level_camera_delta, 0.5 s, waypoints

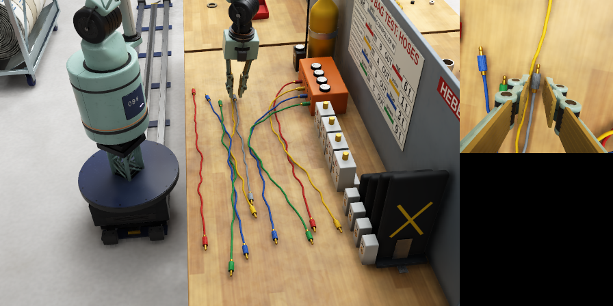R -25 1051 1598, -12 99 6, 99 11 12, 24. Base. Camera 1895, -3 65 76, 100 4 0

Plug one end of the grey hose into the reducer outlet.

R499515499499500499500 B500500500
